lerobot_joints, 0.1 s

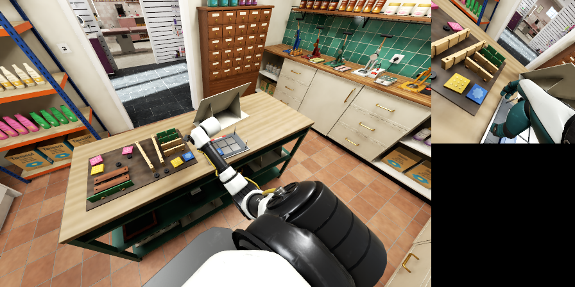R joints 18 17 101 11 -82 11, 523 -335 118, 0 1 -100, 99 -15 0, 65, tips 15 7 124, 24 87 125, 6 87 126, -10 40 66, -21 39 60. Torso joints 429. Base. Head -40 46. Camera 54 -58 693, 53 -45 -72, -64 -77 0
{"j1.pos": 18.1, "j2.pos": 16.9, "j3.pos": 100.9, "j4.pos": 11.1, "j5.pos": -81.9, "j6.pos": 10.9, "grip.pos": 67, "thumb_x.pos": 14.9, "thumb_y.pos": 7.2, "thumb_z.pos": 124.4, "index_x.pos": 24.1, "index_y.pos": 86.7, "index_z.pos": 125.3, "middle_x.pos": 6.4, "middle_y.pos": 86.7, "middle_z.pos": 125.7, "ring_x.pos": -10.0, "ring_y.pos": 39.8, "ring_z.pos": 66.3, "little_x.pos": -21.3, "little_y.pos": 38.8, "little_z.pos": 59.5, "t1.pos": 428.8, "forward.pos": 0.0, "left.pos": 0.0, "turn_left.pos": 0.0, "pan.pos": -40.0, "tilt.pos": 45.8}

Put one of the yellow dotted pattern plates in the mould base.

{"j1.pos": 22.9, "j2.pos": 6.1, "j3.pos": 96.6, "j4.pos": 3.1, "j5.pos": -82.4, "j6.pos": 5.4, "grip.pos": 67, "thumb_x.pos": 14.9, "thumb_y.pos": 7.6, "thumb_z.pos": 124.4, "index_x.pos": 24.1, "index_y.pos": 86.5, "index_z.pos": 125.3, "middle_x.pos": 6.4, "middle_y.pos": 86.6, "middle_z.pos": 125.8, "ring_x.pos": -10.1, "ring_y.pos": 39.9, "ring_z.pos": 66.5, "little_x.pos": -21.0, "little_y.pos": 38.8, "little_z.pos": 59.5, "t1.pos": 428.8, "forward.pos": 0.0, "left.pos": 0.1, "turn_left.pos": 0.0, "pan.pos": -40.0, "tilt.pos": 45.7}
